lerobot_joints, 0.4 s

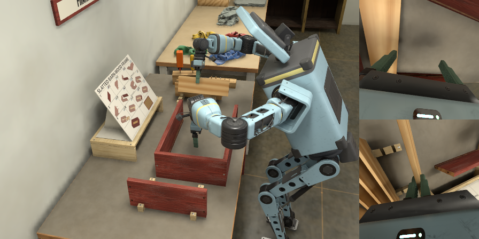R joints 119 28 -78 77 102 -87 -139, 591 -99 181, -5 35 -93, -15 92 36, 8. L joints 138 72 -112 121 -82 73 57, 434 313 112, 4 -19 -98, 17 -97 20, 110. Torso joints 369. Base. Camera -59 1610 1117, 35 -76 -55, -92 -39 -3
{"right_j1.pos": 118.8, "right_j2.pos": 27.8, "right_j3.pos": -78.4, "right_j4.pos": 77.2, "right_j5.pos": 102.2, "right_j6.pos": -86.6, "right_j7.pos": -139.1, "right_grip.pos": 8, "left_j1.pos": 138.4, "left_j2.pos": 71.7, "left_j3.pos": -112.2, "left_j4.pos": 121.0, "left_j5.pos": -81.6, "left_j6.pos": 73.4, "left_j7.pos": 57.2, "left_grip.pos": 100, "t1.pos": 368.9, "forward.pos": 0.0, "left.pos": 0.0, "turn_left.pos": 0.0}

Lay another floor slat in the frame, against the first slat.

{"right_j1.pos": 114.5, "right_j2.pos": 32.5, "right_j3.pos": -70.8, "right_j4.pos": 89.0, "right_j5.pos": 111.0, "right_j6.pos": -77.9, "right_j7.pos": -133.2, "right_grip.pos": 0, "left_j1.pos": 138.7, "left_j2.pos": 63.3, "left_j3.pos": -106.7, "left_j4.pos": 121.1, "left_j5.pos": -73.6, "left_j6.pos": 65.3, "left_j7.pos": 64.1, "left_grip.pos": 100, "t1.pos": 367.8, "forward.pos": -0.2, "left.pos": 0.1, "turn_left.pos": 0.0}
